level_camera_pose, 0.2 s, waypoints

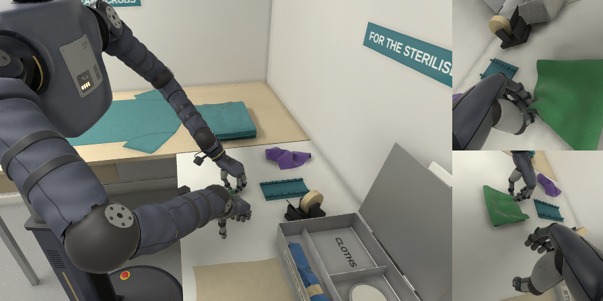R 2 672 606, 0 100 0, 43 0 90, 60, tips 15 9 124, 21 84 125, 4 84 125, -13 85 122, -28 87 110. L 15 746 850, 2 100 -1, -93 2 36, 6, tips 15 -39 122, 21 -59 124, 4 -61 124, -13 -59 122, -28 -61 109. Base. Camera 1611, -1 56 83, 100 1 0
R501668402500600500543500590060t500500500i500500500m500500500r500500500l500500500 L504687462502600499407502536006t500500500i500500500m500500500r500500500l500500500 B500500500

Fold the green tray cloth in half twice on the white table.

Rt500499500r500501500 L504687463502600500407502536004t500500501i500501500r500501500l501502500
